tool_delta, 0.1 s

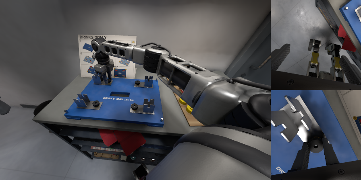R -174 340 474, 0 100 0, 42 0 91, 29. L -327 152 80, 0 100 0, 83 0 56, 110. Base. Head -34 42. Camera 1260, 0 67 74, 100 0 0

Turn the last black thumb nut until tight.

R500501500500500552472 L500500500 B500500500
